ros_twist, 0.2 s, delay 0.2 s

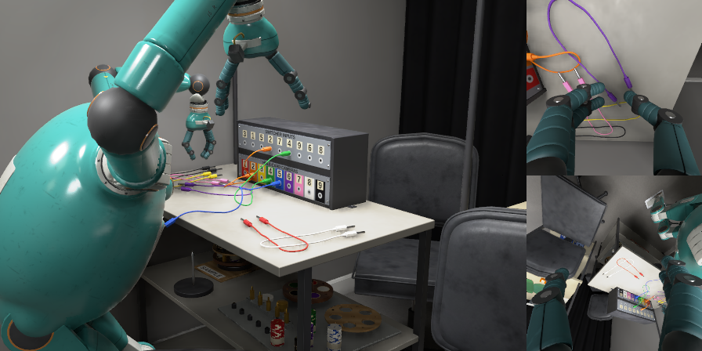R 280 -402 392, 25 25 -94, -83 55 -7, 126, tips 0 -75 146, 12 74 147, -12 74 147. L 349 498 129, -2 7 -100, -96 -30 -1, 26, tips 0 22 146, 12 -21 147, -12 -21 146. Base. Camera -17 -1315 490, 30 92 -23, 95 -31 0

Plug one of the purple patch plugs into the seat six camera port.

right_twist: {linear: {x: 0.000, y: 0.000, z: 0.000}, angular: {x: 0.00, y: 0.00, z: 0.00}}
right_gripper: {position: 0.126}
right_thumb: {thumb_x: 0.000, thumb_y: 0.000, thumb_z: 0.000}
right_index: {index_x: 0.000, index_y: 0.000, index_z: 0.000}
right_middle: {middle_x: 0.000, middle_y: 0.000, middle_z: 0.000}
left_twist: {linear: {x: -0.086, y: 0.055, z: -0.107}, angular: {x: 0.01, y: -0.02, z: 0.61}}
left_gripper: {position: 0.026}
left_thumb: {thumb_x: 0.000, thumb_y: 0.000, thumb_z: 0.000}
left_index: {index_x: 0.000, index_y: 0.000, index_z: 0.000}
left_middle: {middle_x: 0.000, middle_y: 0.000, middle_z: 0.000}
cmd_vel: {linear: {x: 0.000, y: 0.000}, angular: {z: 0.00}}
